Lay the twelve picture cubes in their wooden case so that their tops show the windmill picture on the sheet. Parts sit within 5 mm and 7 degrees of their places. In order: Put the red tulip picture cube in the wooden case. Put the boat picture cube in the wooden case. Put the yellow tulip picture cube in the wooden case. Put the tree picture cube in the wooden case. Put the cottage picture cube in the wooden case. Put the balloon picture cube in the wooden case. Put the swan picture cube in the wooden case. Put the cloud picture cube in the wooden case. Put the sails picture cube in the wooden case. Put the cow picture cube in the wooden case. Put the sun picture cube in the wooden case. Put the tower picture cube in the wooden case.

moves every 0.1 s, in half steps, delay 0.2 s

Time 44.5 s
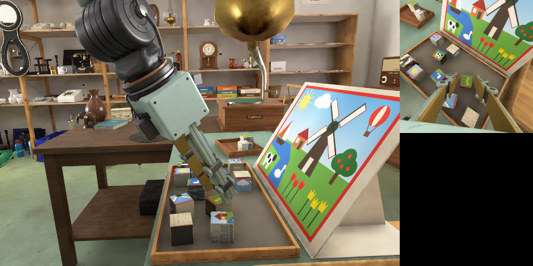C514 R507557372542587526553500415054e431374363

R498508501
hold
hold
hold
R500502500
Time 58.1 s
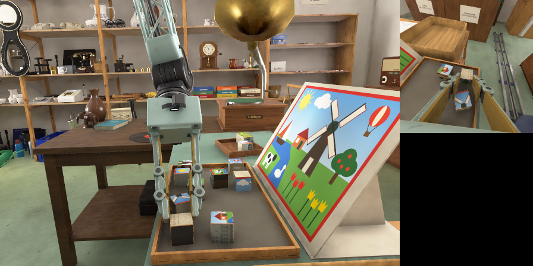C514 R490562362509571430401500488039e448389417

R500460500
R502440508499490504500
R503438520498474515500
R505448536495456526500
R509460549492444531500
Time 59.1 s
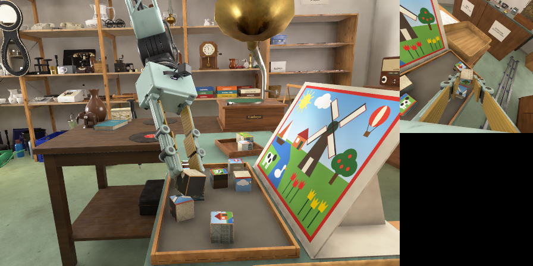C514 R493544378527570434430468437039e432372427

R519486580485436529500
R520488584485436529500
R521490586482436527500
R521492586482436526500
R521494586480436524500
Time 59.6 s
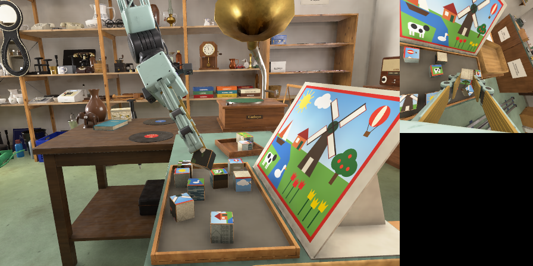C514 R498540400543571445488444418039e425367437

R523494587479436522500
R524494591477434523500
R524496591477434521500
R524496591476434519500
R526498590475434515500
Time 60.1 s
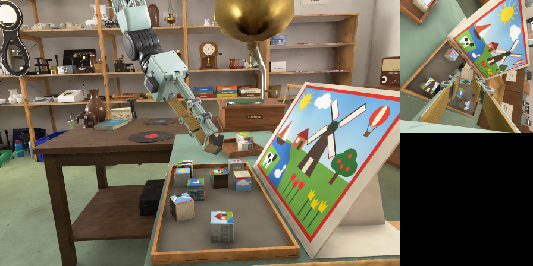C514 R504538423556572458546431444039e421366445

R524498591473434514500
R525500593473434514500
R525502593470436512500
R527504592470436510500
R529506592469436508500
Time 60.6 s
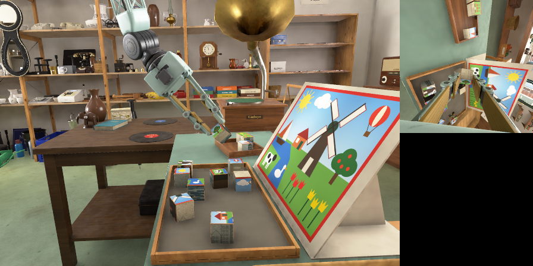C514 R510538448565572475574433501039e418367452

R526506590469434506500
R526506590468434504500
R526508588468436502500
R526510588467436501500
R525512586467436499500
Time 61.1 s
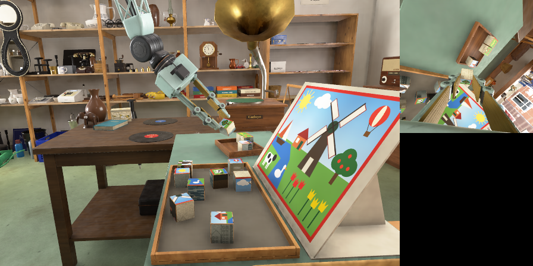C514 R517540472569571491560449562039e419370459

R527516584467436499500
R526520580464436497500
R524520576464438495500
R519522565467444494500
R517520549474452495500
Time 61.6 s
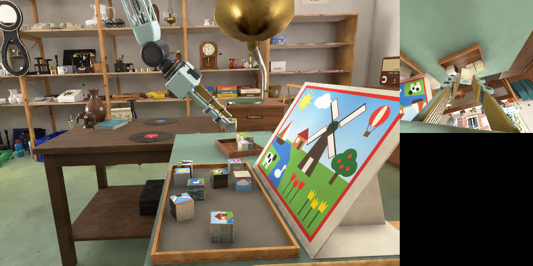C514 R523544495570571507512480597039e422377465

R510516530482466496500
R509512516489478499500
R504506507496488499500
hold
hold
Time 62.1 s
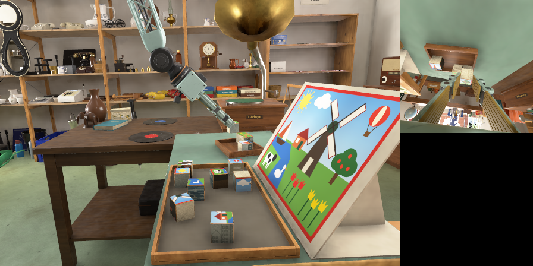C514 R526548505569571515479500598039e425381467

hold
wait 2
R500502500
R500508500
R500514500
R502520499
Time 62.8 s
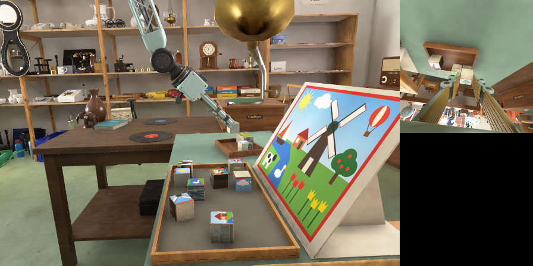C514 R526549505569571516478500597039e425382466

R502524499
R503528497
R501528498
R502528499
R501524502
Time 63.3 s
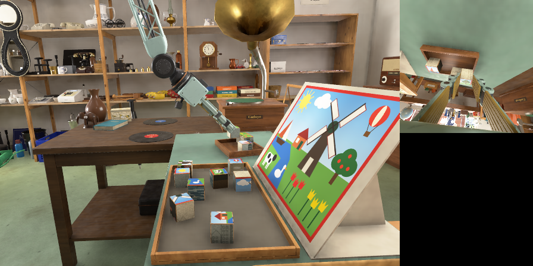C514 R527555505569571516478500598039e429387468

R501522502
R501514502
R501510502
R501504502
hold
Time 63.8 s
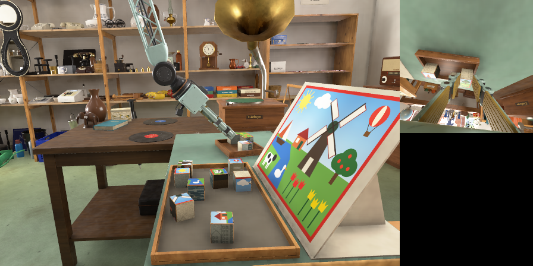C514 R527560505569571516478500597039e431391469

hold
hold
R500500500500500500515
hold
hold
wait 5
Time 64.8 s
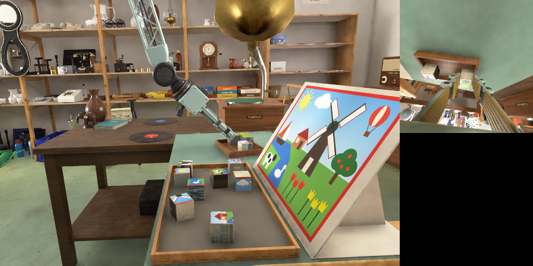C514 R527560505569571516478500598046e431391470

R499488498502502499500
R498466494502504499500
R496450468500512500500
R489452428498526501500
R484464393499536502500
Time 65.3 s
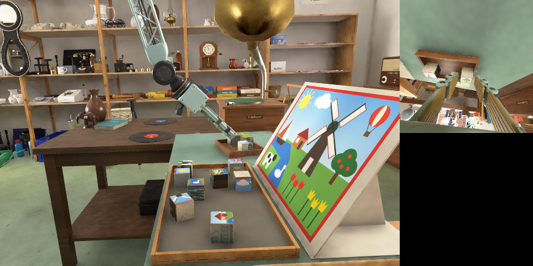C514 R527556504569570515480499598054e428386468

R482474377499542502500
R481482368497542503500
R481488368493542504500
R481490366493544504500
R481492366495546503500
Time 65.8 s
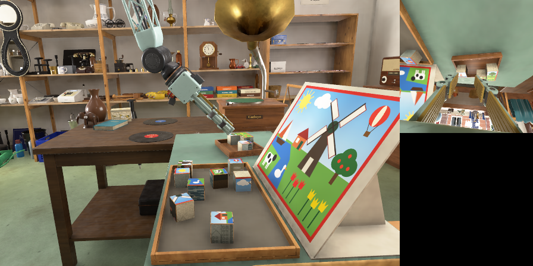C514 R522548475569572493512498599054e425377459

R480494364495546505500
R483498366495546505500
R483498368495546505500
R485500365495548505500
R485500365497548505500
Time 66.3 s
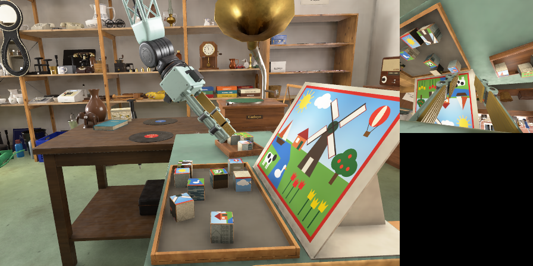C514 R517546440559574468548500588054e427373448

R485504365500550506500
R485504367500550506500
R485504367501550504500
R485508367503552503500
R485510365505552503500
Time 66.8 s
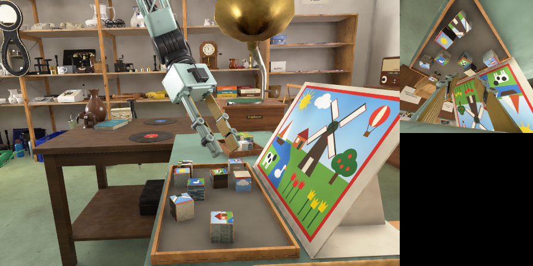C514 R514546405537577449580501560054e433374432

R487512367509554504500
R488514369511554501500
R489516381511550501500
R491518403511544501500
R495514433508532500500
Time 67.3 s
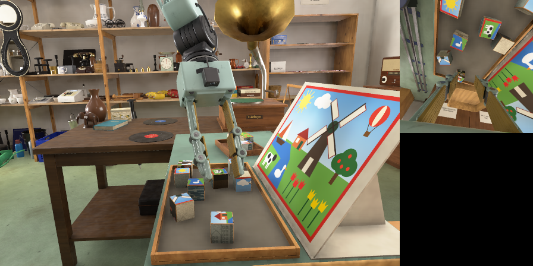C514 R510549370509583445599500516054e441379409

R497512457504520499500
R497506480502510499500
hold
R500500500
hold
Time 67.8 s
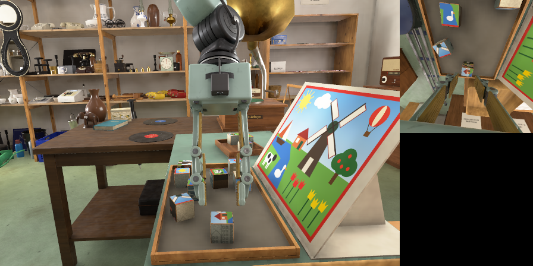C514 R509552357497587450600500494054e444382399

hold
hold
R500508500
R500518500
R502530499
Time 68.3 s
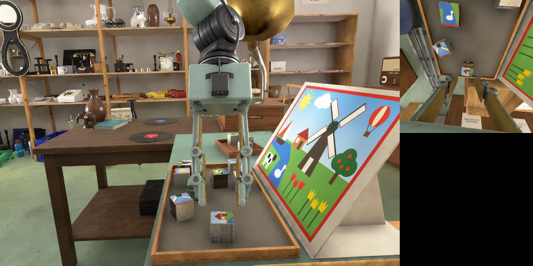C514 R509552357497586450600500494054e444382400

R500534500
R500528500
R500518500
R500510500
hold
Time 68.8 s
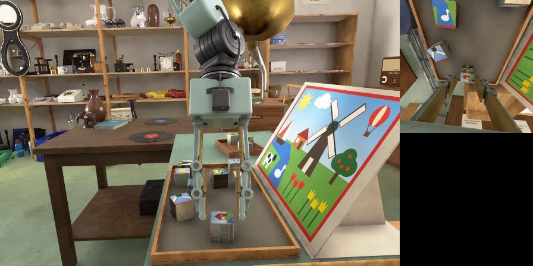C514 R509559357497586450600500494054e447387400

hold
hold
hold
R500500500500500500460
R500500500500500500460
R500500500500500500460
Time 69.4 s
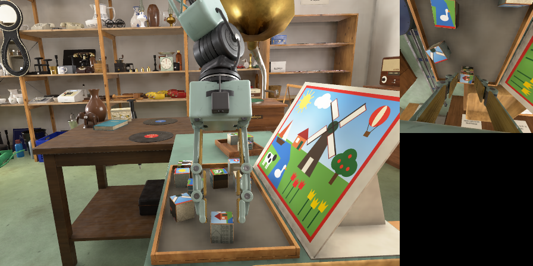C514 R509560356497586450600500494054e448388399

R500500500500500500460
hold
hold
R501488502
R502466506
R506450530498498501500
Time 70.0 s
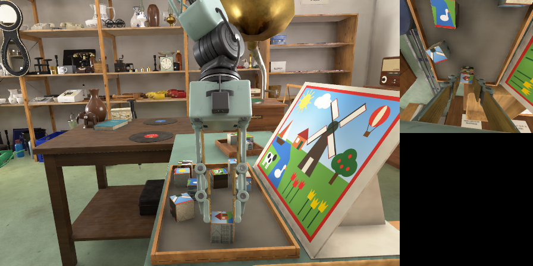C514 R509560356497586450600500494039e447387400

R513450565496496501500
R521460596495494503500
R526470611495492505500
R527478615497490503500
R525482617499490502500
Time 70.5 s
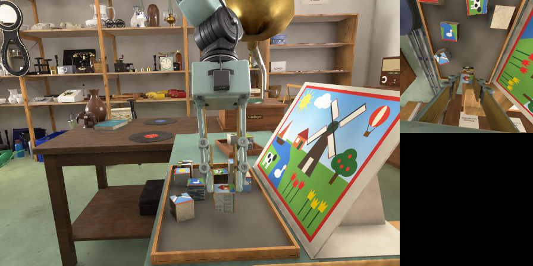C514 R512549372499585448600500498039e443382413

R525486617498490501500
R525488617501490502500
R527490617500490500500
R527492617502492499500
R525494617500492500500
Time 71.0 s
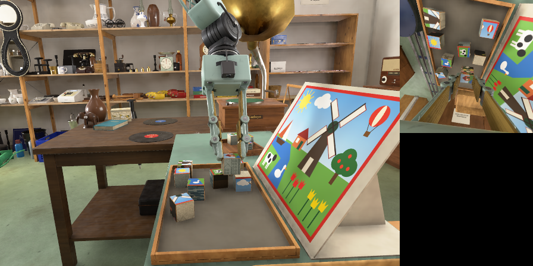C514 R519544403502584446600503508039e441385433

R525494617502492499500
R527496617501492498500
R527498617501492498500
R527500617501492498500
R525502617503492497500
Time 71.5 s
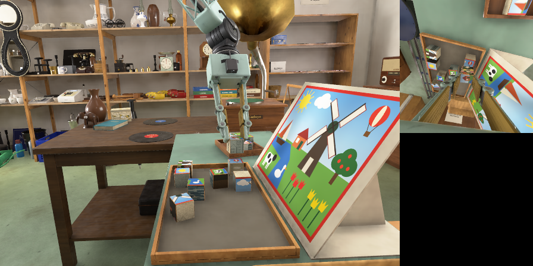C514 R526542435506584446599503514039e440392451

R525504617505492497500
R525504617
R527510615505494497500
R527514611
R524516597505496497500
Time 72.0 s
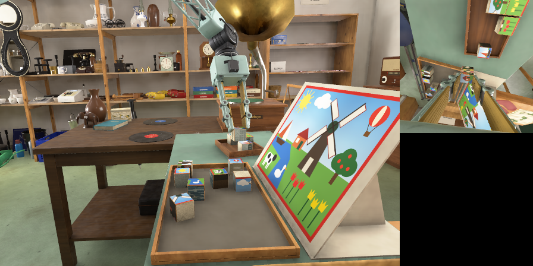C514 R532543467509585448598502519039e440403468

R518518576
R513514548
R509510527504498499500
R505506509
hold
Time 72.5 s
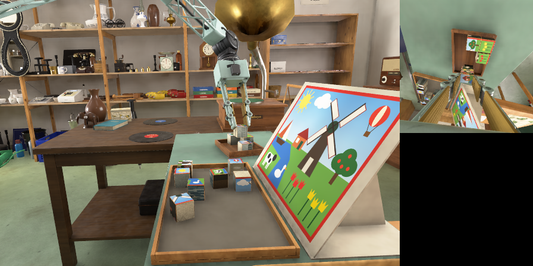C514 R537546488511586450598500521039e441414478

hold
hold
R500500500
hold
hold
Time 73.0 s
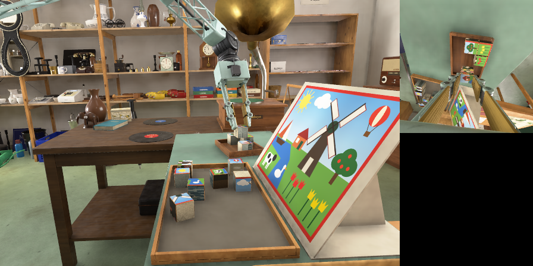C514 R537547488511586451598500522039e441414477

R500504500
R499508502
R499516502
R498522501
R500526500
R500524500
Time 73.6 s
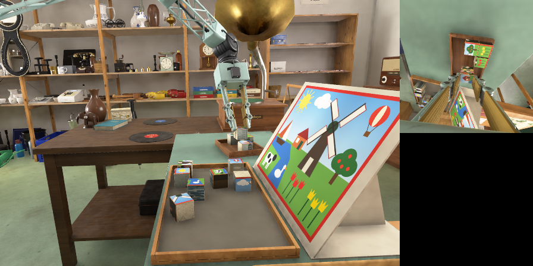C514 R537550489511586451598500522039e442416478

R502526499
R502528499
R501528498502500499500
R499520498
R501514498
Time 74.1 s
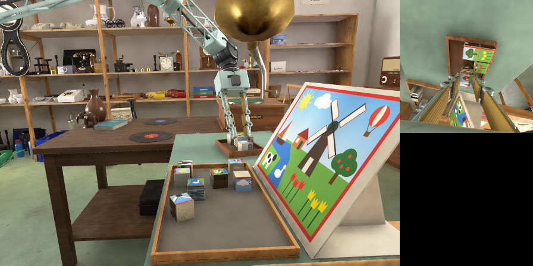C514 R537557488511586451598500521039e443420479

R501508498
hold
R500500500
hold
hold
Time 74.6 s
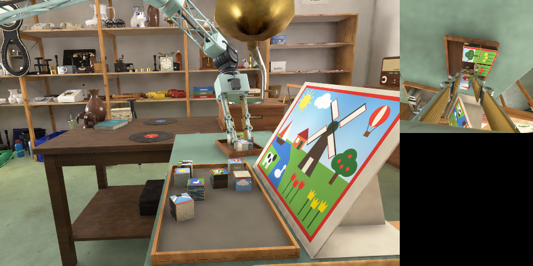C514 R537560488511587451598500522039e444421478

R500500500500500500515
hold
hold
hold
hold
hold
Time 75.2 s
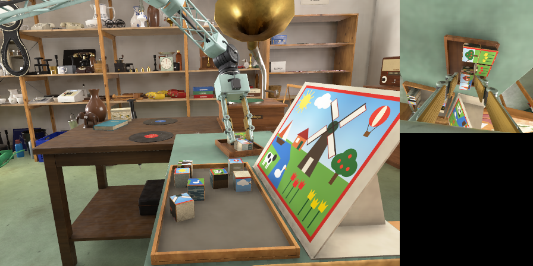C514 R537560488511587451598500522054e444421478

R499490498
R498470492
R494456470499502498500
R485460438499504498500
R480472408498508501500
R476478393499510502500
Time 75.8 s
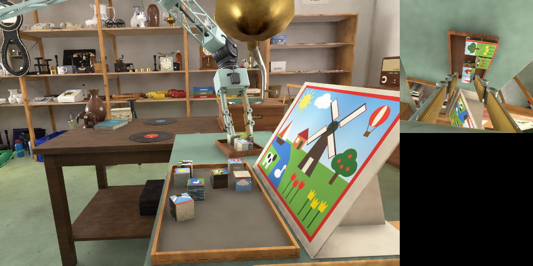C514 R536552481512586451598498521054e442412474

R476482386499512502500
R475486384497512503500
R475494384497512503500
R475502384497512503500
R478506394499512502500
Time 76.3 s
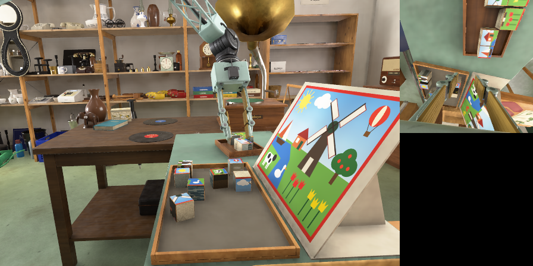C514 R530548451507586449599499512054e442398458

R482512416499512502500
R488516439
R493516465496504501500
R495510483
R499504496498502501500
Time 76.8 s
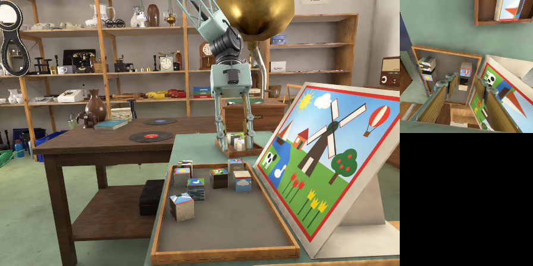C514 R525551431503586449600500504054e445395447

hold
hold
hold
hold
R498508501
R498518501500498500500
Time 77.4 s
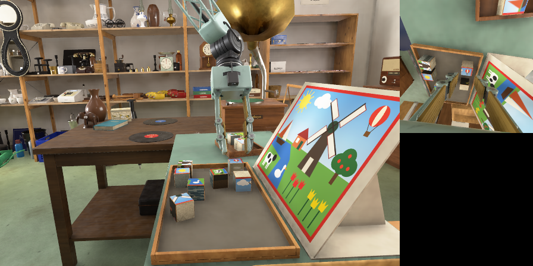C514 R525552430502585448600500503054e445396447

R498530501
R500534500
R500528500
R500518500
R500508500
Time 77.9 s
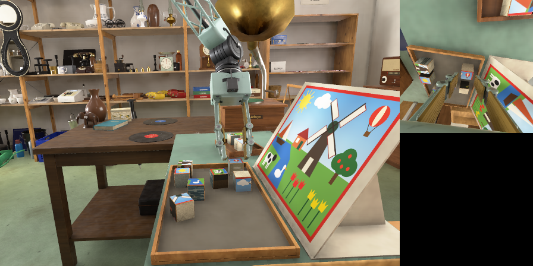C514 R525558430502585448600500504054e447400448

R500504500
hold
hold
hold
R500500500500500500460
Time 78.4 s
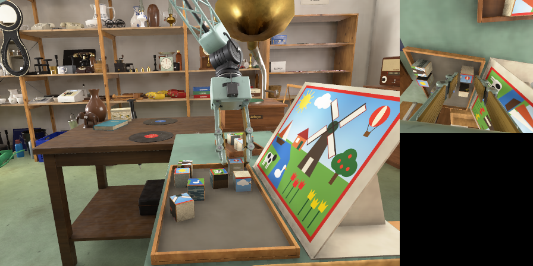C514 R525560430502585448600500504054e448401448

R500500500500500500460
R500500500500500500460
R500500500500500500460
hold
hold
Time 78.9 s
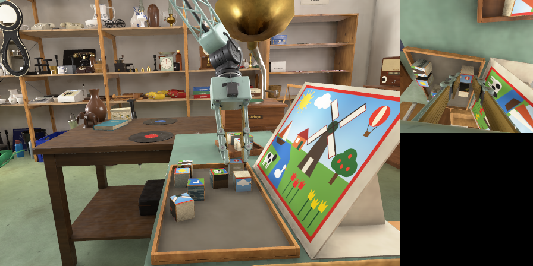C514 R525560430502585448600500504039e448401448

R501490502500498500500
R499470504498496501500
R496458518498484499500
R494462539495464497500
R492470562493446496500
R493474583493436496500
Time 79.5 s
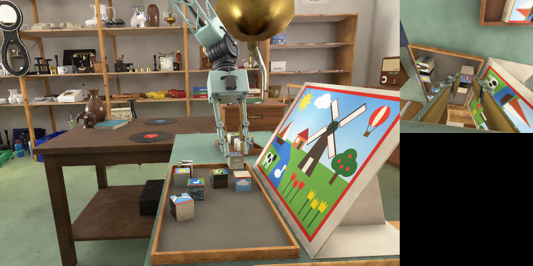C514 R524553434510585448598499518039e442394450

R493476597493432498500
R492478603496430501500
R492482610501430502500
R494484609502430501500
R495488613505428503500
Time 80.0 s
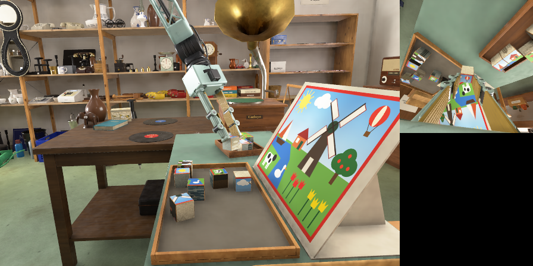C514 R523547460542581459569501572039e428382462

R495490615505428505500
R496492617506428507500
R500496616506428507500
R500502601506434507500
R503508580506446507500
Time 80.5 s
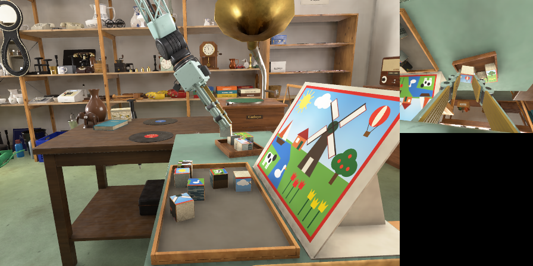C514 R521545491555583492511502599039e420375465

R504508555505460505500
R506508530505474505500
R506504513505486503500
R507500504502494501500
R504498501
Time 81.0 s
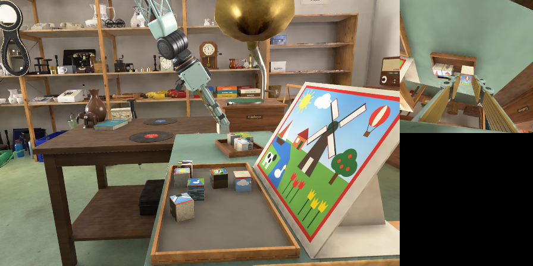C514 R521547504551585511479500598039e422376463

hold
hold
hold
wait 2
R500504500
R500508500501502502500
